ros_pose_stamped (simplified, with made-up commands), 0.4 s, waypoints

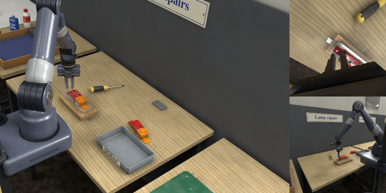R 367 288 96, 0 0 -100, 81 -58 0, 17. Base. Camera -383 -1091 1136, 56 60 -57, 76 -64 8
pose: {position: {x: 0.3669, y: 0.2878, z: 0.0957}, orientation: {x: -0.889, y: -0.458, z: -0.002, w: 0.000}}
gripper: {position: 0.0165}
base: {forward: 0.0000, left: 0.0000, turn_left: 0.000}

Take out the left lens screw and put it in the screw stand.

pose: {position: {x: 0.3673, y: 0.2934, z: 0.0730}, orientation: {x: -0.888, y: -0.460, z: -0.003, w: 0.002}}
base: {forward: -0.0008, left: -0.0005, turn_left: 0.000}
